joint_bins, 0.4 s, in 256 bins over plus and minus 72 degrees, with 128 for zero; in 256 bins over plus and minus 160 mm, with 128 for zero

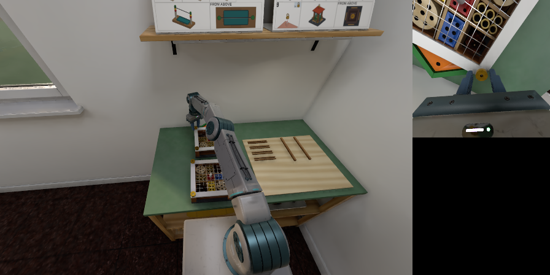R joints -6 76 29 31 -28 77 -17, 764 164 95, 0 0 -100, -61 80 0, 35. Torso joints 557. Base. Camera 4 144 770, 69 -5 -72, -7 -100 0

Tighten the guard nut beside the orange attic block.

130 129 135 128 121 129 49 82 128 128 128 128
